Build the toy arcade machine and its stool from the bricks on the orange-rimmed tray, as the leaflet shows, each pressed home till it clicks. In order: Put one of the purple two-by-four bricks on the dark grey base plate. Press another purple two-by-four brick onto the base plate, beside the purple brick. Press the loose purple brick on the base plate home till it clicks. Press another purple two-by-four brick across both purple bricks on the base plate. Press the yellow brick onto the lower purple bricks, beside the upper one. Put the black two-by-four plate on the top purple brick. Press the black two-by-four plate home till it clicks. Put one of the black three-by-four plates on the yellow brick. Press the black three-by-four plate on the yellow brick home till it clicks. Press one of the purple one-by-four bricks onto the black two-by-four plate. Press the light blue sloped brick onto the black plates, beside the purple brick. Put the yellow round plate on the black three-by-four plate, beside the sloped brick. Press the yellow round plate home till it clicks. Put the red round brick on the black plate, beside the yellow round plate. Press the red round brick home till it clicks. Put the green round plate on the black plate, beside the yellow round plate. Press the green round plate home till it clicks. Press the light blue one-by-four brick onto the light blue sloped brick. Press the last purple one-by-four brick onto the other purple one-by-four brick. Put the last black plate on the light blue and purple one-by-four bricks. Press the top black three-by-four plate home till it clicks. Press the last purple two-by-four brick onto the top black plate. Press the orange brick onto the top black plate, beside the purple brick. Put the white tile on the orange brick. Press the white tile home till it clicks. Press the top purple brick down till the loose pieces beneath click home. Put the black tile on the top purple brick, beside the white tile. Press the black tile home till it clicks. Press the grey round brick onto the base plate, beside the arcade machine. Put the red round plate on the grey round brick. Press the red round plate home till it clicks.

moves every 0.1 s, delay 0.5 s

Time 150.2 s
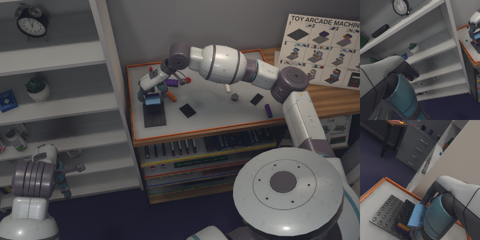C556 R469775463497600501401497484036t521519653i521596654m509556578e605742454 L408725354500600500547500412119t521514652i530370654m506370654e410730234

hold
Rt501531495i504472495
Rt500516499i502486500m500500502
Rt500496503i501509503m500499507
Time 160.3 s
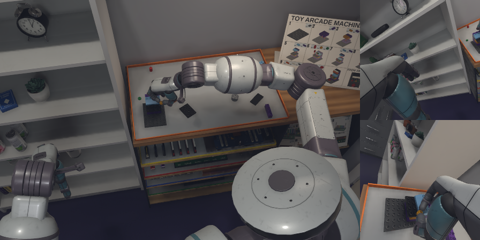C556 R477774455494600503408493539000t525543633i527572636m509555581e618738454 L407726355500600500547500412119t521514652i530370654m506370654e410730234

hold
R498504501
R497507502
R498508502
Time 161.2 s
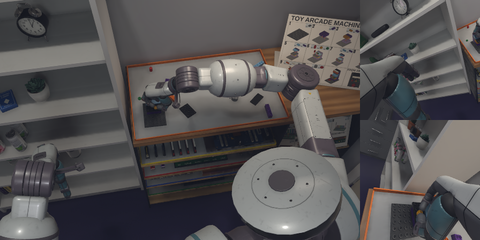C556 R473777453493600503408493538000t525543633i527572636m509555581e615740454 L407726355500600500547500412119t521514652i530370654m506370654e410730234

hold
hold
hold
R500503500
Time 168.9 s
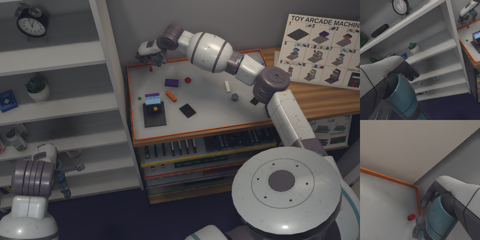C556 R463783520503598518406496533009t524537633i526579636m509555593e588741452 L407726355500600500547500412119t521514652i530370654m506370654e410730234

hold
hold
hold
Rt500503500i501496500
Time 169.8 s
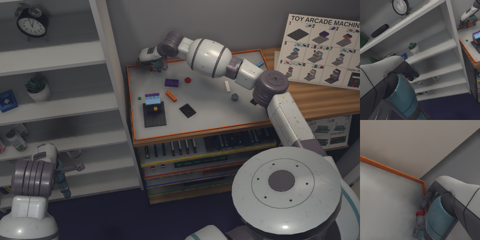C556 R463790520502598518406496533008t524538633i526578636m509555593e588745452 L407726355500600500547500412119t521514652i530370654m506370654e410730234

Rt501503498i501497498m500499496
hold
Rt501505498i501496498m500500496
Rt500504499m500500496
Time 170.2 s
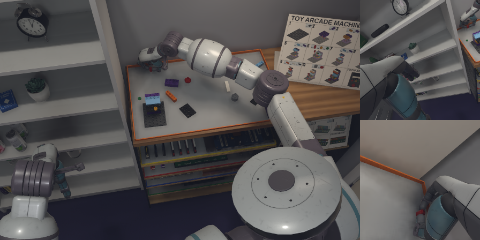C556 R463790520502598518406496533003t524541634i527574636m509555593e588745452 L407726355500600500547500412119t521514652i530370654m506370654e410730234

Rm500500496
Rm500500496
Rm500500496
hold
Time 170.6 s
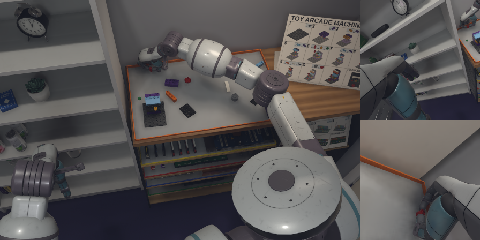C556 R463790520502598518406496533002t525541632i527573635m509554589e588745452 L407726355500600500547500412119t521514652i530370654m506370654e410730234

Rm500500496
hold
R500496500
R500493500m500501498
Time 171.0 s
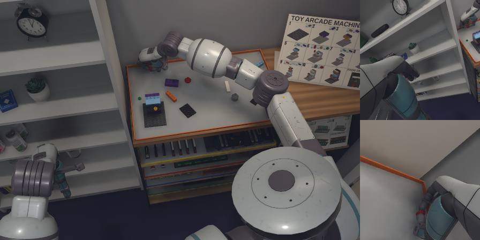C556 R463790520502598518406496533001t524541633i527573635m509554584e588745452 L407726355500600500547500412119t521514652i530370654m506370654e410730234

R500490500
R500490499500499500500
R500489498
R500489495500498500500
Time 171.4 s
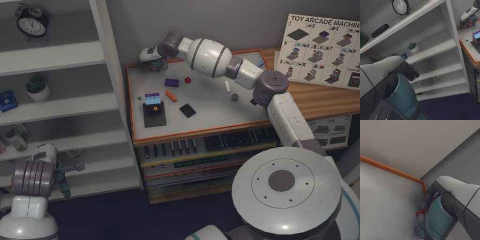C556 R463790520502598518406496533001t524541633i527573635m509554580e588744452 L407726355500600500547500412119t521514652i530370654m506370654e410730234

R501488487500494500500
R501487477500490500500e514495502
R502486466500486500500e518497503
R502485458499483500500e517498503
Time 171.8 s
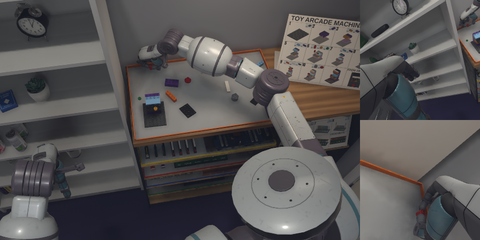C556 R463786520502598519405496532002t524541633i527573635m509555579e588743452 L407726355500600500547500412119t521514652i530370654m506370654e410730234

R502486454499481500500e515501503
R501486453499480500500e512501502
R502486452499479500500e509502502
R502486452499479499500e506500501
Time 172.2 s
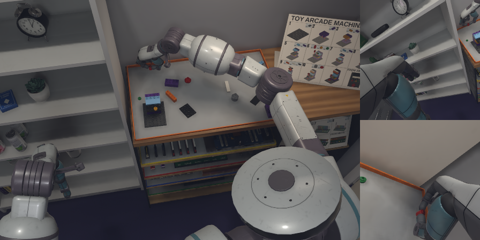C556 R463781512500598520402496520002t524541633i527573635m509555579e593741453 L407726355500600500547500412119t521514652i530370654m506370654e410730234

R502487452499479499500e505501500
R502486452499480499500
R502487451498480499500
R501489452498480500500
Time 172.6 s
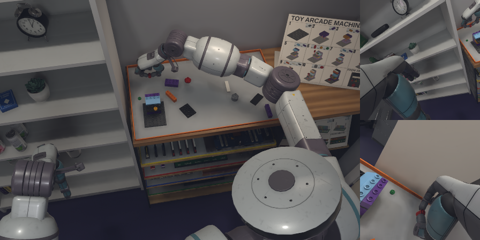C556 R464775493494598519400496493002t524541633i527573635m509555579e599741454 L407726355500600500547500412119t521514652i530370654m506370654e410730234

R501493454499480500500e496503500
R501497458499481499500e495504499
R501505465499485499500e495506499
R500512473499488499500e496508499
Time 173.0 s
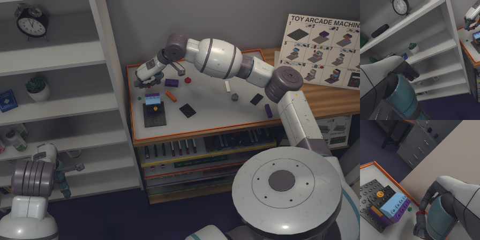C556 R464769473490598517406496466002t524541633i527573635m509555579e600742454 L408726355500600500547500412119t521514652i530370654m506370654e410730234

R501516483499493499500e498511499
R500514492499496500500e499510499
R500508498499499500500
hold
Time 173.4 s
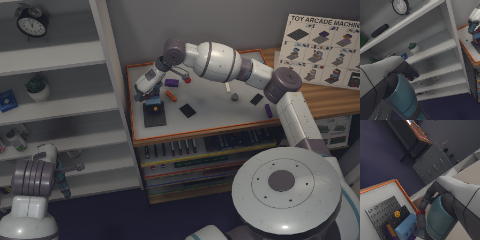C556 R464768457486598514417497444002t524541633i527573635m509555579e599743453 L407725355500600500547500412119t521514652i530370654m506370654e410730234

hold
hold
R500505500
R500508500
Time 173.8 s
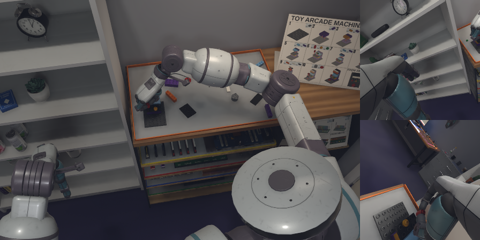C556 R464773452485598513422496438002t524541633i527573635m509555579e599747453 L407726355500600500547500412119t521514652i530370654m506370654e410730234

R500509500
R500506500
R500505500
R499504500
R498503500
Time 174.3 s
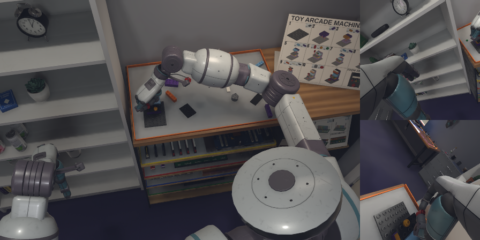C556 R464774452486598512421496438002t524541633i527573635m509555579e599748453 L407726355500600500547500412119t521514652i530370654m506370654e410730234

R498503500
R498503500
R499503500
hold
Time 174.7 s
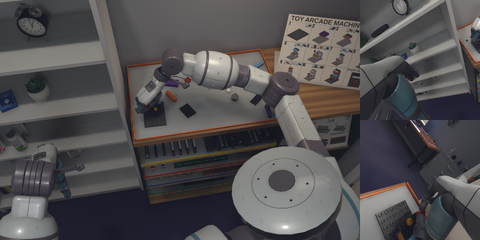C556 R464777452486598512421496438002t524541633i527573635m509555579e599749453 L407726355500600500547500412119t521514652i530370654m506370654e410730234

hold
R500499500
R500496500
hold
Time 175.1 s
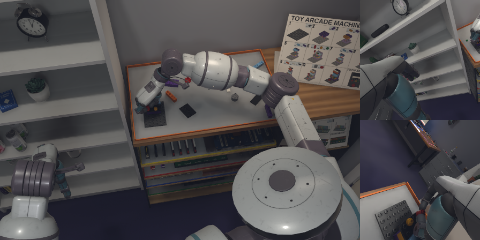C556 R464777452486598512421496438002t524542632i527572635m509555579e598749453 L408726355500600500547500412119t521514652i530370654m506370654e410730234

R500497500500501500500
R501499500
Rt502504499i500497499m500501500
R500501500
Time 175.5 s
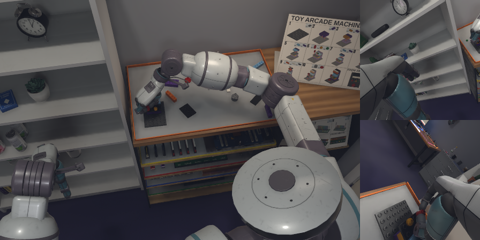C556 R464777452486598512421496438002t524541633i527573635m509555579e598749453 L407726355500600500547500412119t521514652i530370654m506370654e410730234

R500502500
R500503500
R500503500
hold
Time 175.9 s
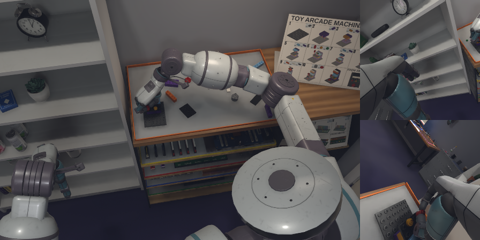C556 R464776452486598513421496439002t524541633i527573635m509555579e599749453 L407726355500600500547500412119t521514652i530370654m506370654e410730234

hold
R500501500
R500500500t500503499
Rt500501500i500499500
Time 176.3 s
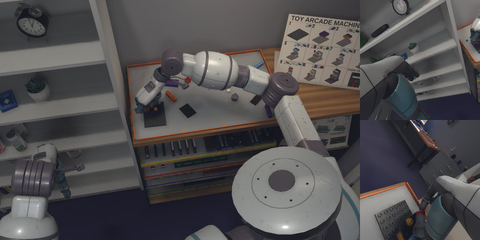C556 R464777452486598513421496439002t525542633i527573635m509556579e599749453 L407726355500600500547500412119t521514652i530370654m506370654e410730234

Rt500499500i500501500
hold
Rt500499500i500501500
Rt500499500i500501500
Rt500497500i499503500
Rt500495500i499504500
Rt500497500m500500501
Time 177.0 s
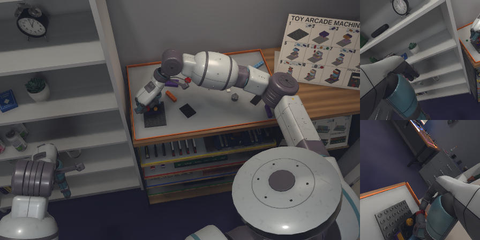C556 R464777452486598513421496439004t525540633i527574635m509556579e599749453 L407726355500600500547500412119t521514652i530370654m506370654e410730234

Rt500499500i500502500m500499507
R500499500m500498509
R500493500m500498509
R501486500m500500507e499490501
R503483502502500498500m500500505e499485501
R505486504504501496500e498482501
